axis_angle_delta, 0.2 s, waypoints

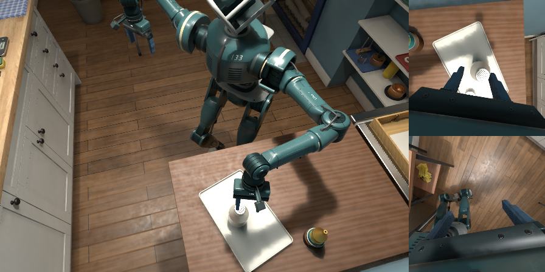R 261 -324 1186, 0 0 -100, 0 -100 0, 110. L 541 394 1028, 25 15 -96, 51 -86 0, 57. Base. Camera 825 452 1918, -41 -33 -85, -60 80 -3

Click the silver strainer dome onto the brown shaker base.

right position: 0.0 0.0 0.0
left position: 0.7 -1.8 -1.7; rotation: 0.16 -0.18 -0.97 2.1
base: 0.0 0.0 0.0
